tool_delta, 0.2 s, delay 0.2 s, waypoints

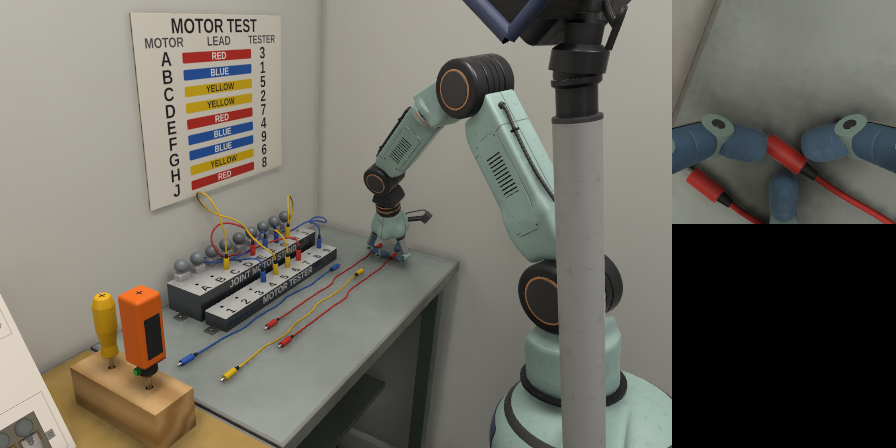R 169 580 1244, 19 94 29, -50 34 -80, 24, tips 0 -20 133, 18 10 133, -17 10 133. Base. Camera 587, 1 37 93, 100 -3 0

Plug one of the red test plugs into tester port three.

R500501504500500500499t500500500i501500500m500500500 B500500500
